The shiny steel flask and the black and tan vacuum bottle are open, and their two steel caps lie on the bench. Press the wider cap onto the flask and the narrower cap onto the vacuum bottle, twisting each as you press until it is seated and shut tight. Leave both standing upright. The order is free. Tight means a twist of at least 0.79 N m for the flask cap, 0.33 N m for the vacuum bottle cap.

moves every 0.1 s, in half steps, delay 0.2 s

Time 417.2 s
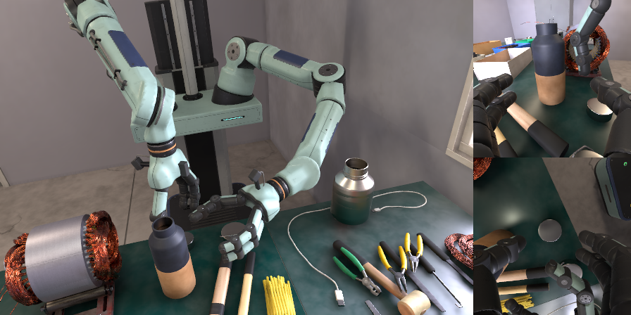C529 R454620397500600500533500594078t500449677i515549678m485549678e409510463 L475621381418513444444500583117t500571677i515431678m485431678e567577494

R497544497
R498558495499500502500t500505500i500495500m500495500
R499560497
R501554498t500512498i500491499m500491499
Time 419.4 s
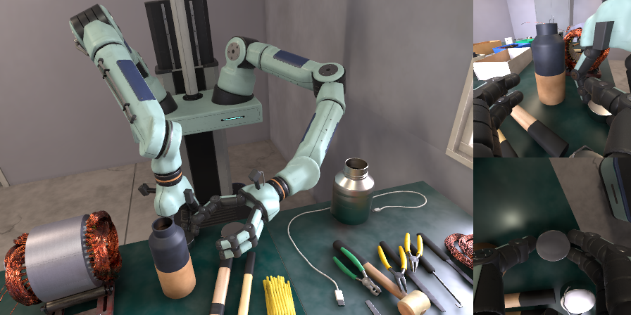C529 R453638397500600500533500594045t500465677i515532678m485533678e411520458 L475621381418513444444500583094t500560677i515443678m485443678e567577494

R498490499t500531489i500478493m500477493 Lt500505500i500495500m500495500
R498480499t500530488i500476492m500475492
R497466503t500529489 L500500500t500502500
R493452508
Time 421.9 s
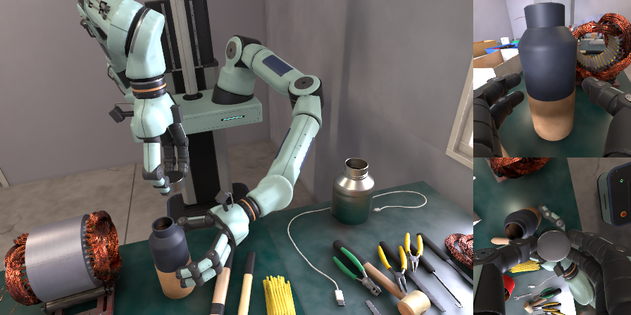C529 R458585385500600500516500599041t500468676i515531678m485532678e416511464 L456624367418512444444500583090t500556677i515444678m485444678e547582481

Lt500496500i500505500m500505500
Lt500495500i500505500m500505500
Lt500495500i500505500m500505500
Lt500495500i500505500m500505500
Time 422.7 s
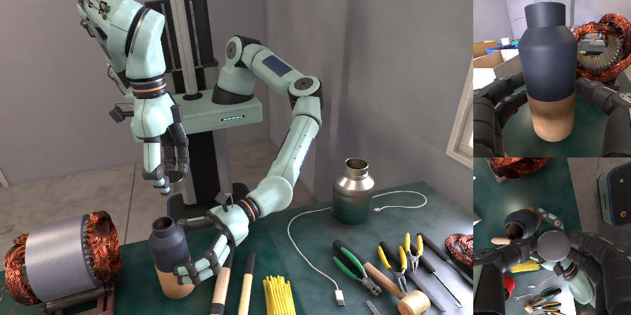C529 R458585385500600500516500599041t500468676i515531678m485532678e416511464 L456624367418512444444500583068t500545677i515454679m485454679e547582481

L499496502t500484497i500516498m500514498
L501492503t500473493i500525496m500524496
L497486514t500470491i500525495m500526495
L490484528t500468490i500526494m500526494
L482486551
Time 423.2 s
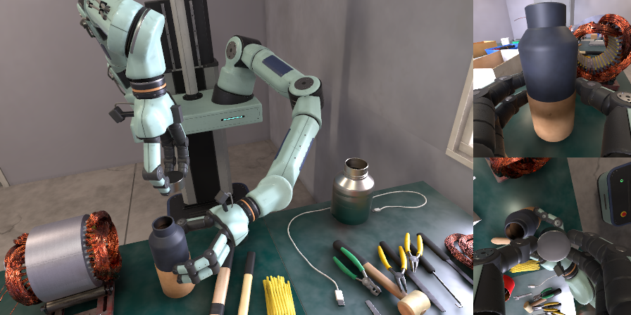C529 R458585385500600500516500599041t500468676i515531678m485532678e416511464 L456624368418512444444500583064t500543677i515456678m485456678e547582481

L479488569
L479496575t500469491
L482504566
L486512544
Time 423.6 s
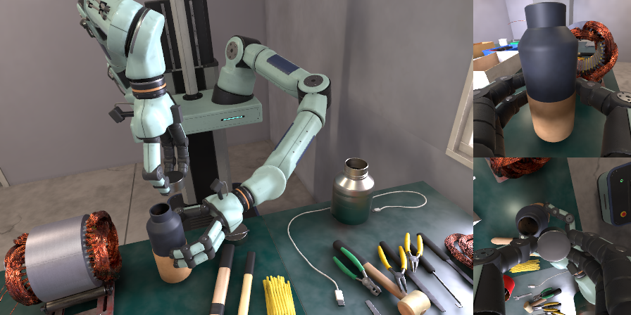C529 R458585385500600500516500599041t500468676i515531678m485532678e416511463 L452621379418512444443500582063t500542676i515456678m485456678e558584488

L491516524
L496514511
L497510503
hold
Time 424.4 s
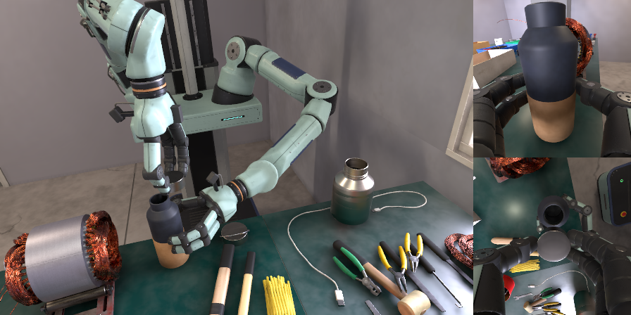C529 R458585385500600500516500599041t500468676i515531678m485532678e416511464 L450624388418511444444500583063t500542676i515456678m485456678e561589492

R475524504504500518500
R467532503503500522500
R475530504502500518500
R482522502502500513500
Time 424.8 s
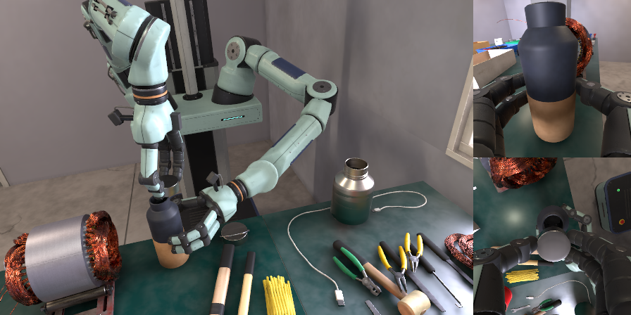C529 R453589386488599502516500599041t500469676i515531678m485532678e419514463 L450624388418512444444500583063t500542676i515456678m485456678e561589492

hold
hold
R500500500
hold
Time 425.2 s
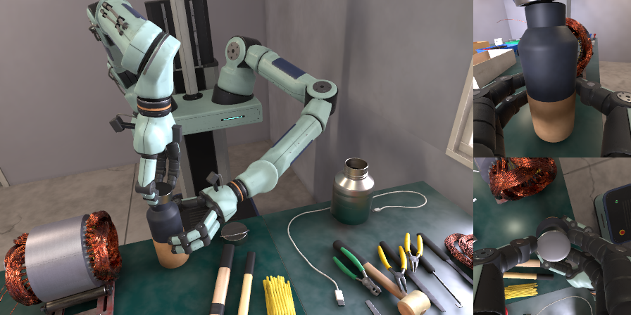C529 R450592386483598502516501599041t500469676i515531678m485532678e421515463 L450624388418512444444500583063t500542676i515456678m485456678e561589492

hold
R500502500
R501506498
R499510497
R497508497
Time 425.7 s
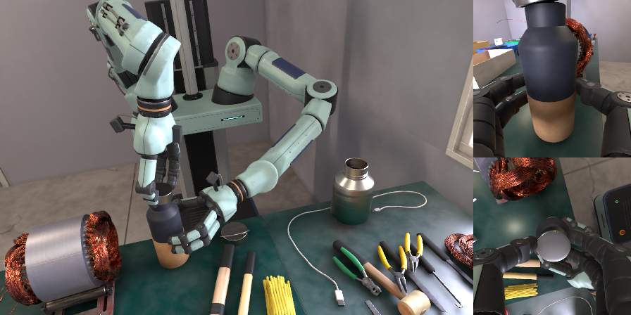C529 R450593386483598502516500599041t500469676i515531678m485532678e421516462 L450624388418512444444500583063t500542676i515456678m485456678e561589492

R494504500
R491504501
R487504500501500498500
R487502502499500491500
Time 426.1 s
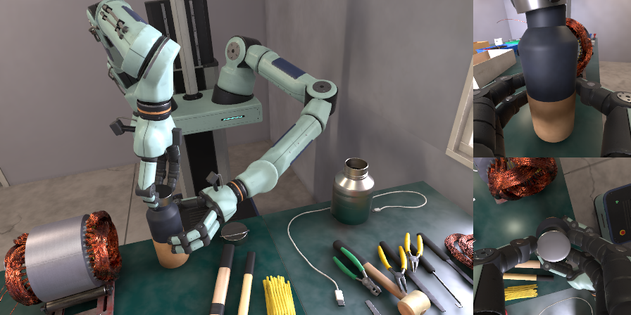C529 R449594386483598502516500599040t500468676i515531678m485532678e421516462 L450624388418512444444500583063t500542676i515456678m485456678e561589492

R487500502497500484500
R487500500496500477500
R492504499497500480500
R498506499497500486500
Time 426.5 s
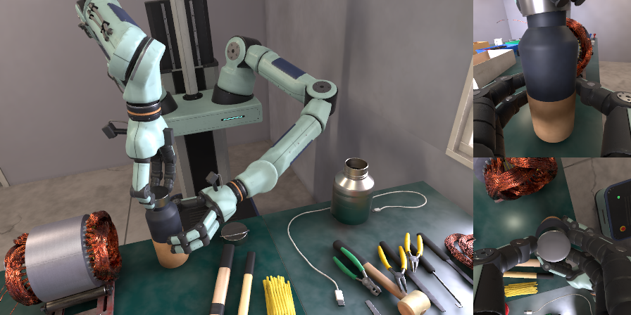C529 R448595386491600502516500599040t500468676i515531678m485532678e415512463 L449624388418511444444500583063t500542676i515456678m485456678e561589492

R503508499498500493500
R503510497
R503510497
R503510499
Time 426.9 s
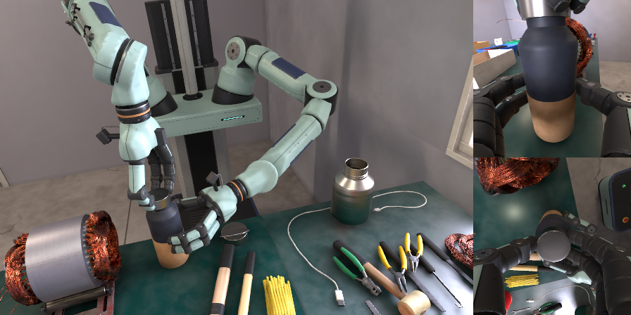C529 R448596386500600500516500599040t500468676i515531678m485532678e408509463 L449624388418512444444500583063t500542676i515456678m485456678e561589492

R500510500
R501516498
R501500498500500500500 L500500500
hold
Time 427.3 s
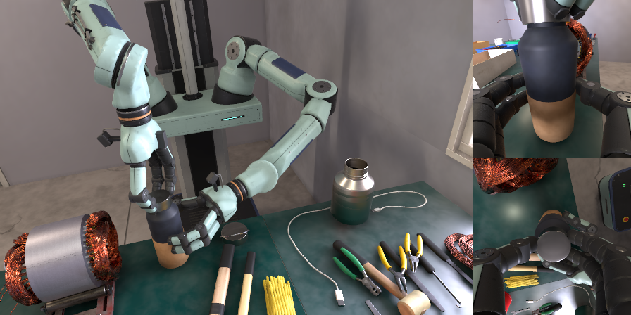C529 R448597386500600500516500599040t500469676i515530677m485532678e408510463 L450624388418512444444500583063t500542676i515456678m485456678e561589492

hold
L500500500
hold
hold
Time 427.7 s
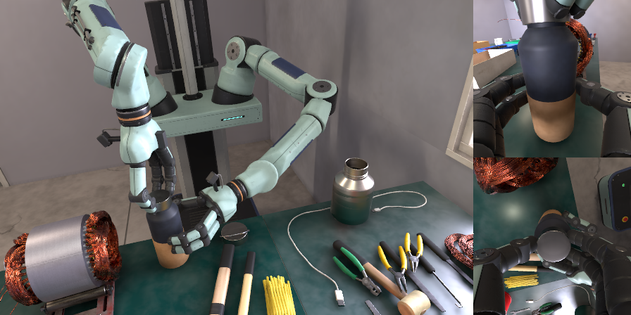C529 R448597386500600501516499599040t500468676i515530678m485532678e408510463 L450624387418512444444499583063t500542676i515456678m485456678e561589492

R500502500497514501500
R498504499497532501500
R497504501498558499500
R498504499498580499500
R498504499500590500500
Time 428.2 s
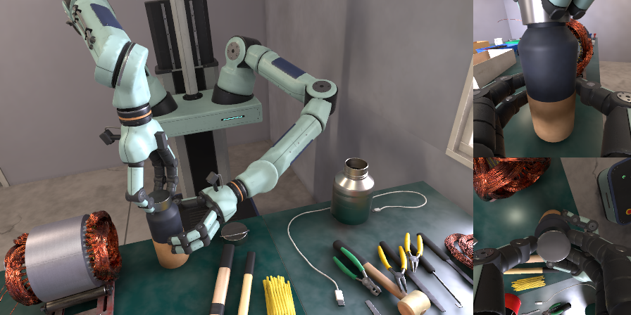C529 R448597386500600500538500593040t500468676i515530678m485532678e409509463 L450624387418512444444500583063t500542676i515456678m485456678e561589492

R499504502500592500500
R499504502499592502500
R499504502499592502500
R500504500497592501500
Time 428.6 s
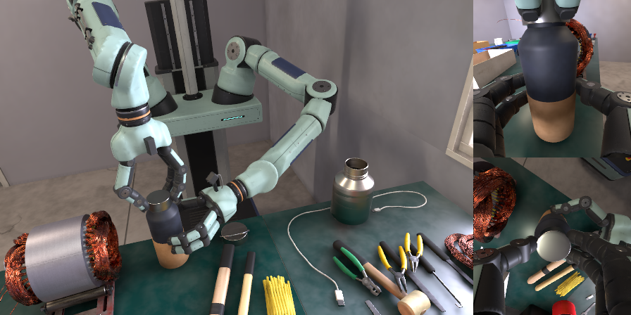C529 R448597386500600500587500550040t500468676i515530678m485532678e411507465 L450624387418512444444500583063t500542676i515456678m485456678e561589492

R498504499498592499500
R500504500500592500500
R500504500500592500500
R500504500500592500500
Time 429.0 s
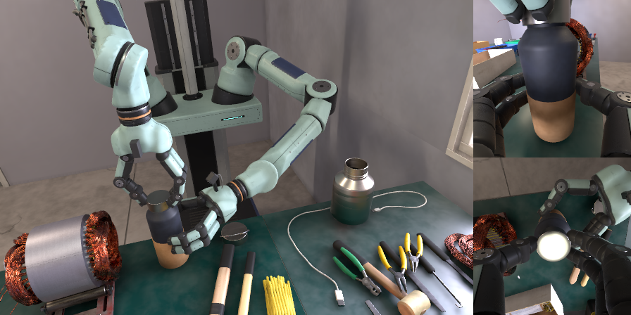C529 R448597386501600499600499494040t500468676i515530678m485532678e414506466 L450624387418512444444499583063t500542676i515456678m485456678e560589491

R499504502500592500500
R500504500500592500500
R502504501500594500500e531504507
R500504500502596501500
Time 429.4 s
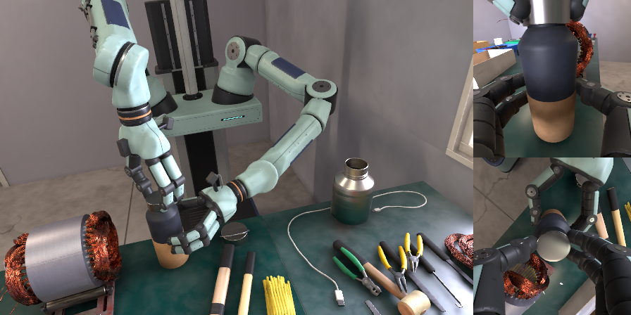C529 R448597387500600499575499434040t500468676i515530678m485532678e417506468 L449624387418512444444500583063t500542676i515456678m485456678e560589491

R503504499500596500500
R501504498500596500500
R500504500500596500500
R501504498500596500500
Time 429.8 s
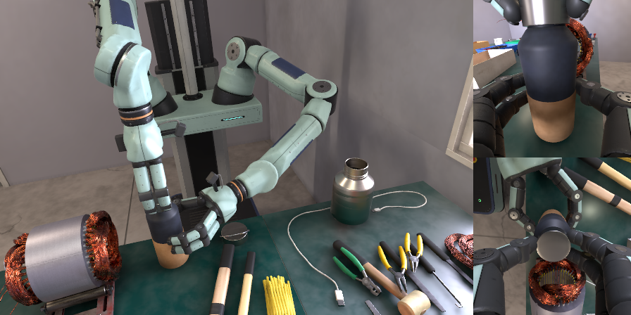C529 R448598387500600499506499400040t500468676i515530678m485532678e424506470 L449624387418512444444500583063t500542676i515456678m485456678e561589491

R501504498500598500500
R501504498500600500500
R501504498500600500500
R501504498500600500500
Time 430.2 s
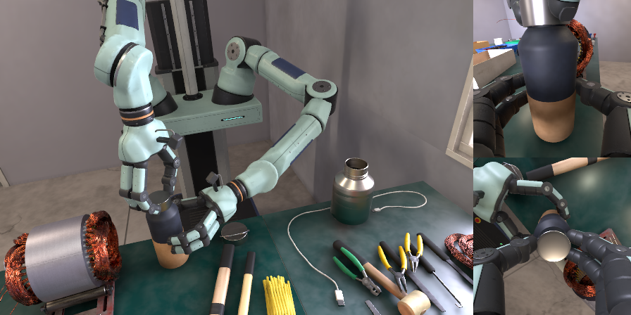C529 R449598386500600499440499420040t500468676i515530678m485532678e430508471 L449624387418512444444500583063t500542676i515456678m485456678e561589491

R498504499500600500500e534512506
R498504499501600498500
R499504497498600499500
R499504497500600500500
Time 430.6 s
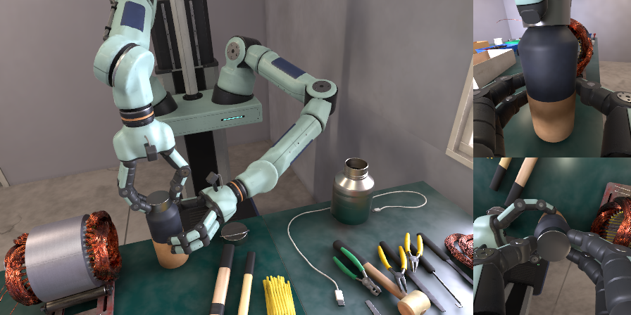C529 R449598386500600500404499472040t500468676i515530678m485532678e434510472 L449624387418512444444500583063t500542676i515456678m485456678e561589491

R499504497500600500500
R499504497500600500500
R498504499498600499500
R498504499498600499500
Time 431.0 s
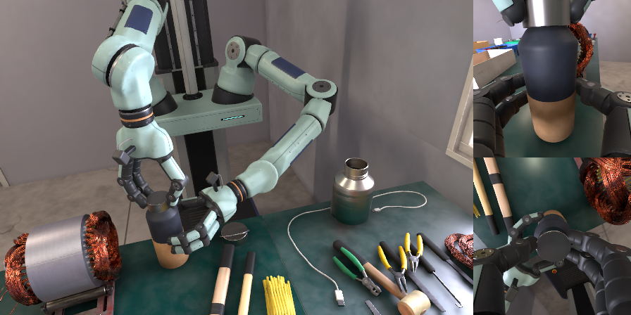C529 R449598386499600500414500550040t500468676i515530678m485532678e441514473 L449624387418512444444500583063t500542676i515456678m485456678e560589491

R498504499499596497500e528526504
R499504497501574498500
R498504499500548500500
R498504499498534499500
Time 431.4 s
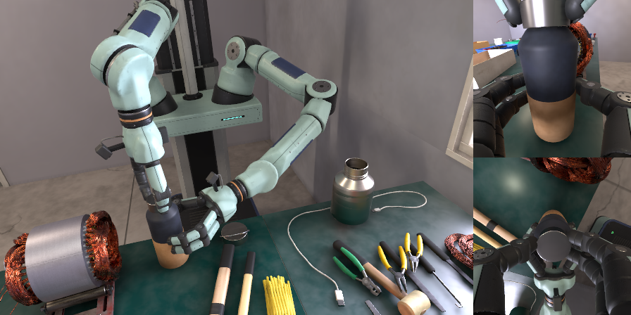C529 R448598386500600500462500593040t500468676i515530678m485532678e446519474 L450624387418512444444500583063t500542676i515456678m485456678e561589491

R500504500498530499500
R501504498500530500500
R500504500500530500500
R500504500498530499500
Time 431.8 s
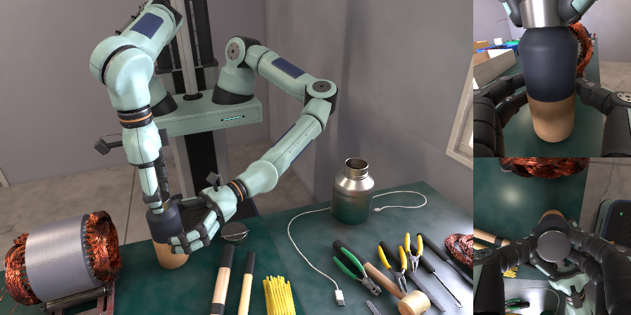C529 R448598386500600500484500599040t500468676i515530678m485532678e448520474 L450624387418512445444500583063t500542676i515456678m485456678e560589491

R500504500498530499500
R500504500498526499500
R500504500500518500500
R500504500500514500500
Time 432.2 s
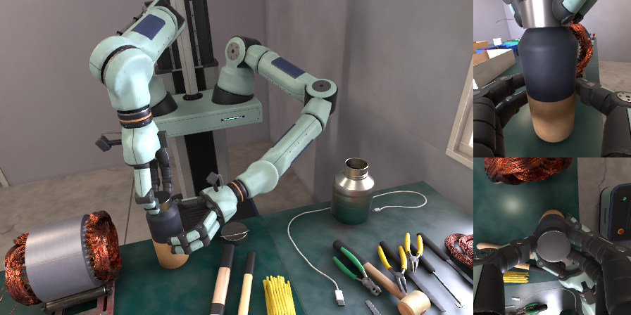C529 R448598386500600500503500600040t500468676i515530677m485532678e449521474 L449624387417512445445500583063t500542676i515456678m485456678e560588491

R500500500500498500500 L500500500500500500500
hold
hold
hold
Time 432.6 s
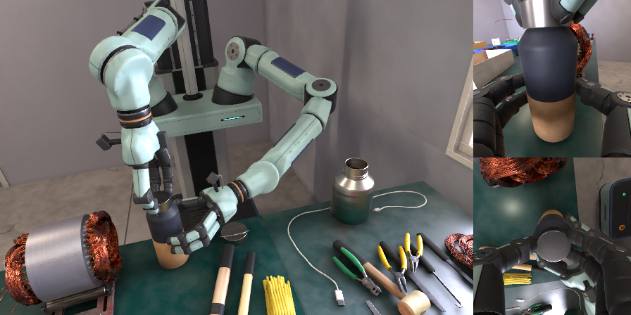C529 R448598386500600500503500600040t500468676i515530678m485532678e449521474 L449624388417512446446500584063t500542676i515456678m485456678e560588491

hold
R500498500t500520493i500483495m500482495 L502500501t500478495i500518497m500519497
Rt500506499i500495499m500495499 L504500501t500493499i500505500m500506500
Rt500499500i500501500m500501500 Lt500501500i500499500m500499500
R500496500
hold
R500496500t500500499i500501500m500501500 Lt500500499i500499500m500499500
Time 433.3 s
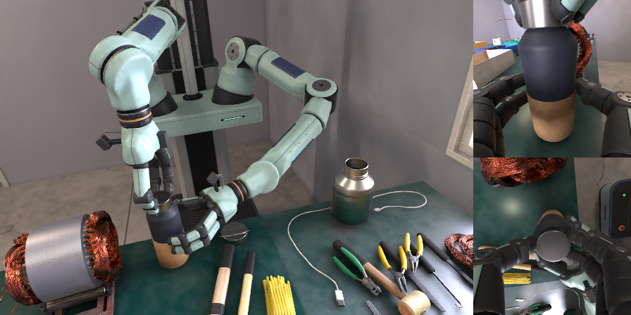C529 R448598386500600500504500600044t500466676i515532678m485533678e449521474 L450624388417512445445500584067t500544676i515454678m485454679e561588491

R498486499t500498500i500503500m500503500 L503498503t500503500i500497500m500497500
R497472501t500493500i500508500m500507500 L510496508t500509500i500493500m500493500
R504462508499494496500t500488500i500512500m500511500 L522496514t500512501i500491500m500491500
R511462517500486489500t500488500i500512500m500512500 L536496519t500512501i500489500m500489500
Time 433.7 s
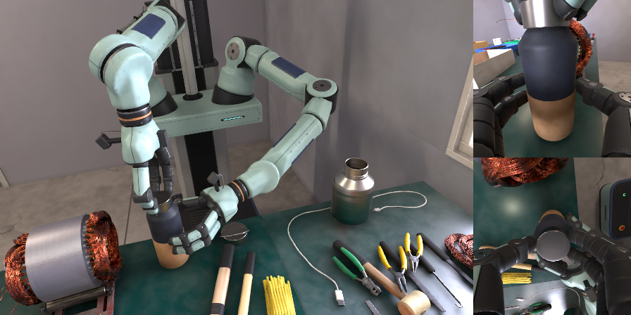C529 R448596386500600500504500600048t500464676i515534678m485536678e448520475 L450624388417512445445500583071t500546676i515452678m485452678e562588492

R516470533497474478500t500489500i500511500m500511500 L549492522503502497500t500508500
R523484549495462466500t500490500i500511500m500510500 L555486518506506494500i500496500m500496500
R528500559491454461500t500489500i500511500m500511500 L551480501512512490500i500499500
R529514560487454459500t500489500i500511500m500511500 L540480483516516486500e480380467
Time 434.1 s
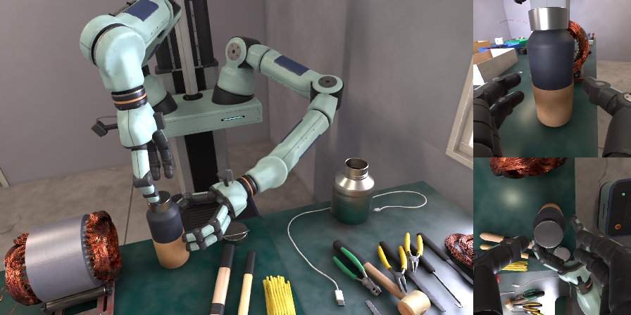C529 R451589391512599499490502599076t500451676i515548678m485549678e445508481 L459623392417514446445499584095t500559677i515441678m485441678e569581496

R530520558485454458500t500488500i500511500m500512500 L537478475519516483500
R530520558483456460500t500488500i500512500m500511500 L532480476523516478500e448388462
R528520559478458462500t500488500i500512500m500512500 L528478476525516471500e435396462
R526522558476460461500t500489500i500512500m500511500 L523480477526516469500
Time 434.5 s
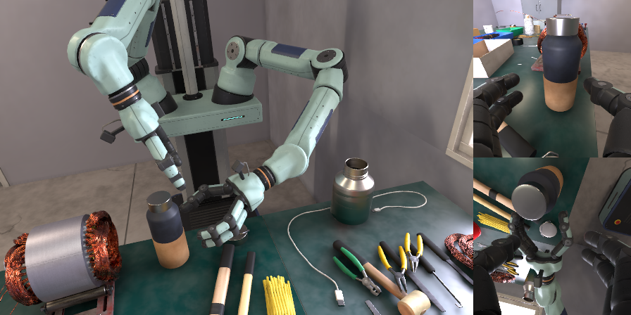C529 R458592403541591499460519590103t500437676i515561678m485562678e435494487 L468619390414528457454494589096t500560676i515441678m485441678e563557489

R525522554476462461500t500489500i500511500m500511500 L524484481526512465500e426428469
R525522547472468464500t500489500i500511500m500511500 L520492492524508462500e435438479
R524520545472472466500 L518496502523504459500e440442485
R524520545472472466500i500505500 L518496509524504458500e435448485
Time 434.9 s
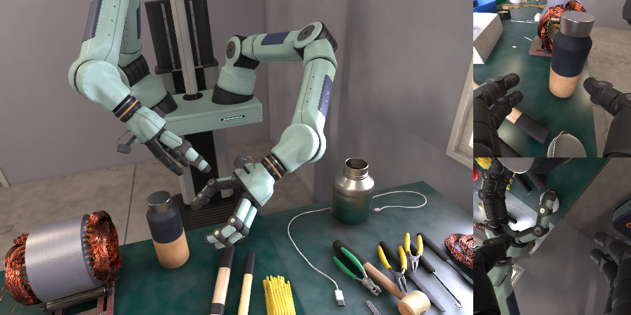C529 R464596414562578498447544572128t500424677i515574678m485575678e423489486 L473616386418550471460487591096t500560676i515441678m485441678e552544484

R523522542472472466500 L517502512522502457500
R524522540469476468500 L513504517518498456500
R523522542469480468500 L512506526516496455500
R521522542469482468500 L511506529517494453500
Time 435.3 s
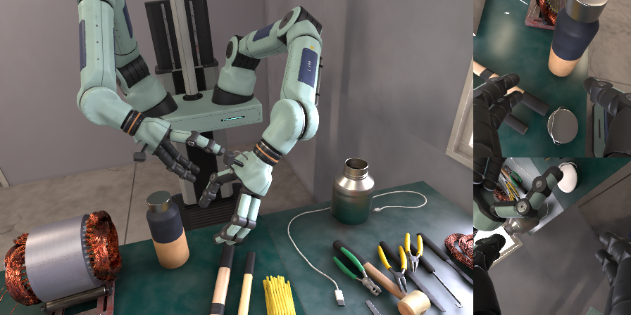C529 R470600424581558499449573546144t500416676i515583678m485582678e409490479 L478617388439578485457484589096t500560676i515441678m485441678e535530481

R522524540469484469500 L513508528515494452500
R525524537465486473500 L509508527513496458500
R530522534463488474500 L508506526511496464500
R533522533460490475500 L508508524510496465500
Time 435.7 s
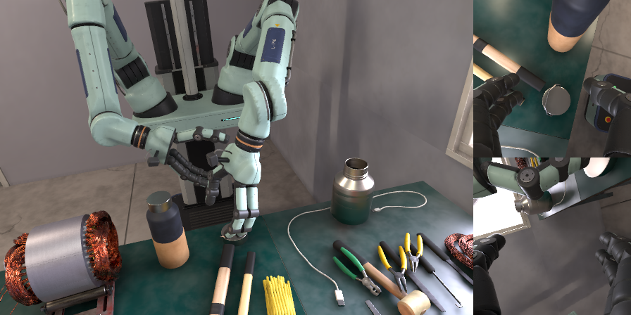C529 R476604433592538498463591520144t500416676i515583678m485582678e402498470 L482618394467594492449490585096t500560676i515441678m485441678e520519481

R535522532458492474500 L506510524510496465500
R546524521452494480500 L504510518508498471500
R558526510445498487500 L503508514506498479500
R571526502441502492500 L504506512504498484500
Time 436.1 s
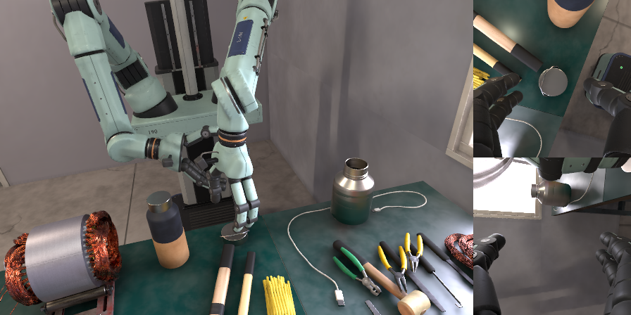C529 R483609440598520496480597489144t500416676i515583678m485582678e400511461 L484619399491600498444497583096t500560676i515441678m485441678e508516481

R587526489434506500500 L503504510
R600528477427510508500
R609530469424512515500
R613528464422514521500e614524520
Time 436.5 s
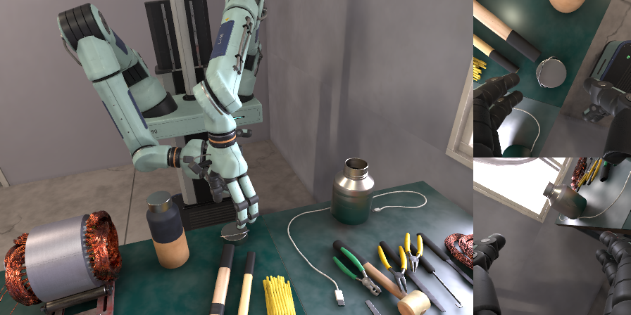C529 R500614439598512487483583447144t500416676i515583678m485582678e411521457 L485620401500600500443500582096t500560676i515441678m485441678e504516481

R614526462423516523500
R614526462425516524500
R600526464434514523500
R581522470446512519500
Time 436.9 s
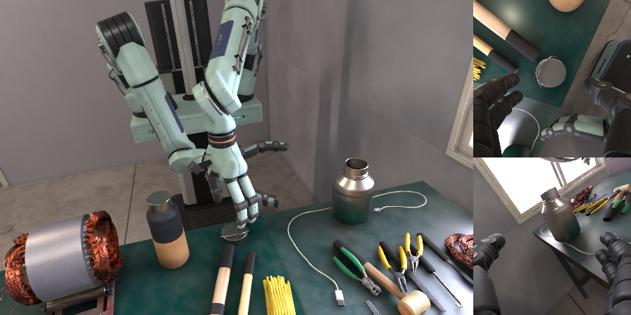C529 R523620431595513471468540414144t500416676i515583678m485582678e434528462 L485620401500600500443500582096t500560676i515441678m485441678e504516481

R556512480461510514500
R536506488475506510500
R518502492487504506500
hold
